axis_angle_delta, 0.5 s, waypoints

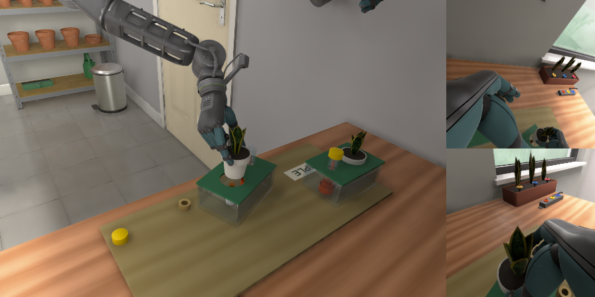R 493 -246 167, 47 28 -84, 53 -85 1, 40, tips 14 9 124, 15 83 125, 6 45 63, -11 42 56. L 485 25 488, -25 -79 -57, -96 11 27, 96, tips 15 12 123, 21 -106 124, 4 -106 125, -13 -107 122. Camera 942 -614 541, -68 50 -54, 57 82 4

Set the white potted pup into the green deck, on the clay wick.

right position: -0.5 -0.2 -0.2; rotation: 0.39 0.89 0.25 0.1; gripper: 2.5; thumb: 0.2 1.8 -0.1; index: 0.1 -1.8 -0.2; middle: 0.0 0.0 -0.1; ring: 0.0 0.1 -0.1
left position: 0.0 0.0 0.0; rotation: 0.32 -0.92 0.23 0.1
